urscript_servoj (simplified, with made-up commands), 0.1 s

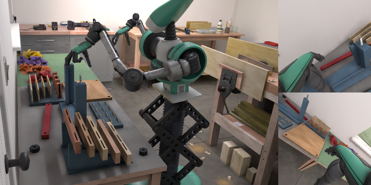R joints -32 42 105 114 90 -115 -25, 138 -575 303, 0 0 -100, 100 0 0, 96, tips 15 -12 123, 21 106 124, 4 106 125, -13 107 122, -28 104 102. L joints 77 -2 -45 88 23 -112 50, 541 -57 308, 0 0 -100, -100 0 0, 96, tips 15 12 123, 23 -106 124, 6 -106 125, -10 -40 74, -21 -38 73. Torso joints 241. Base. Camera 794 1398 737, -36 -86 -36, -93 36 6
right: servoj([-0.5667, 0.7289, 1.8277, 1.9945, 1.5788, -2.0146, -0.4389])
right: rq_move(0)
right: set_thumb([0.015, -0.012, 0.123])
right: set_index([0.021, 0.106, 0.124])
right: set_middle([0.004, 0.106, 0.125])
right: set_ring([-0.013, 0.107, 0.122])
right: set_little([-0.028, 0.104, 0.102])
left: servoj([1.3403, -0.0366, -0.7816, 1.5404, 0.3968, -1.9586, 0.8665])
left: rq_move(0)
left: set_thumb([0.015, 0.012, 0.123])
left: set_index([0.023, -0.106, 0.124])
left: set_middle([0.006, -0.106, 0.125])
left: set_ring([-0.010, -0.040, 0.074])
left: set_little([-0.021, -0.038, 0.073])
set_torso([0.241])
set_base([0.000, 0.000, 0.0000])

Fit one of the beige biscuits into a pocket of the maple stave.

right: servoj([-0.5666, 0.7280, 1.8271, 1.9949, 1.5784, -2.0142, -0.4394])
left: set_ring([-0.010, -0.040, 0.070])
left: set_little([-0.021, -0.038, 0.063])
